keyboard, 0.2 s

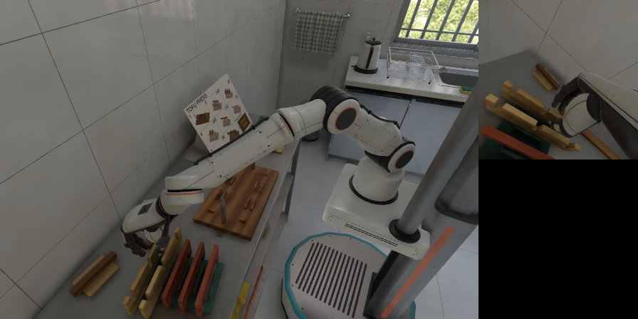R -262 711 464, 0 100 0, -98 0 22, 23, tips 21 44 176, 34 88 178, 9 89 178, -14 57 94, -30 56 85. Base. Camera 799, 0 63 78, 100 0 0

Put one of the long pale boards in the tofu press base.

> d1 f6 x8 thumb 0 3 0 index 0 -3 0 middle 0 -4 0
